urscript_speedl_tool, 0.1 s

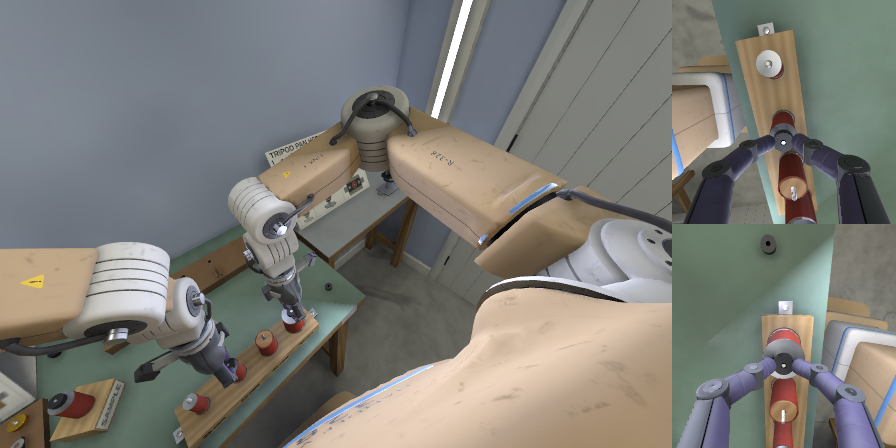R -105 505 242, 0 100 0, 69 0 -72, 16, tips 0 -17 146, 0 16 146. L -215 507 132, 0 100 0, -61 0 79, 16, tips 0 16 146, 0 -16 146. Base. Camera 610, 0 69 73, 100 0 0

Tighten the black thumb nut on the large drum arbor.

speedl(in_tool([-0.004, 0.003, 0.000, 0.00, -0.02, 2.08]), a=5) # right
rq_move(253) # right
set_thumb([0.000, 0.000, 0.000]) # right
set_index([0.000, 0.000, 0.000]) # right
speedl(in_tool([0.001, 0.004, 0.000, 0.02, 0.00, 1.96]), a=5) # left
rq_move(253) # left
set_thumb([0.000, 0.000, 0.000]) # left
set_index([0.000, 0.000, 0.000]) # left
set_base([0.000, 0.000, 0.00])
